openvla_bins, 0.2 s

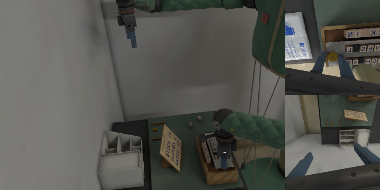R -48 -241 1267, 13 85 51, 21 48 -85, 110. L 326 269 1145, 14 85 51, 28 -53 80, 34. Camera 961, -13 -85 -51

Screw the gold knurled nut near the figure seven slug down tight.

128 128 128 128 128 128 255 128 128 128 128 128 128 90
